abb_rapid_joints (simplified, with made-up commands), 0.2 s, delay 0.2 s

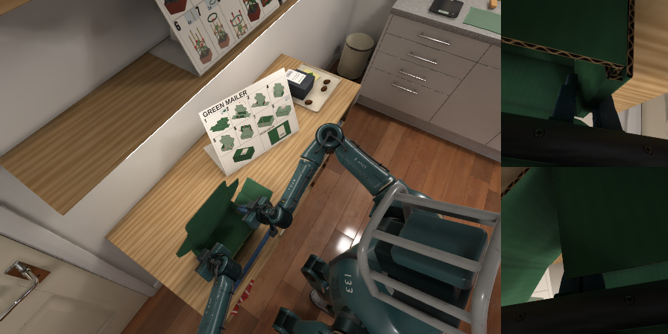R joints 97 21 -116 114 35 -76 110, 514 -47 899, 77 0 -64, 0 100 0, 2. L joints 96 47 -111 116 46 -62 84, 524 169 896, 63 -5 -78, 4 100 -3, 18. Torso joints 350. Base. Camera 247 281 1863, 30 -44 -85, -83 -55 0
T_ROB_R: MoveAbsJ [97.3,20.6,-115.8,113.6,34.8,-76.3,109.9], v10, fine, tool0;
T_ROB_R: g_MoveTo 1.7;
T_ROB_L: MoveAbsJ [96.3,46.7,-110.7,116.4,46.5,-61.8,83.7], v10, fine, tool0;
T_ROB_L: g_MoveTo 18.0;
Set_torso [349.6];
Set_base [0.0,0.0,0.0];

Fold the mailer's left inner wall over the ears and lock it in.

T_ROB_R: MoveAbsJ [96.9,20.6,-116.0,112.7,36.0,-74.8,109.0], v30, fine, tool0;
T_ROB_R: g_MoveTo 0.0;
T_ROB_L: MoveAbsJ [96.0,46.3,-111.4,115.4,46.8,-61.6,82.3], v30, fine, tool0;
T_ROB_L: g_MoveTo 10.3;
Set_torso [348.7];
Set_base [-0.1,0.0,0.0];
